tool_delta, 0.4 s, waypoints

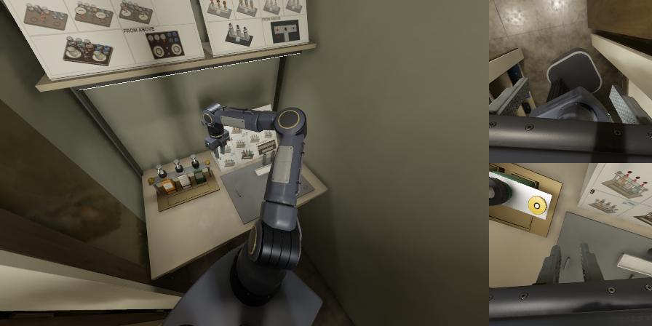R -122 578 574, 0 100 0, 65 0 76, 25. L -411 389 -215, 0 100 0, -19 0 98, 110. Base. Head -45 48. Camera 779, 0 75 66, 100 0 0

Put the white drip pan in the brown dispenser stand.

R419602545500500449500 L500500500 B500500500
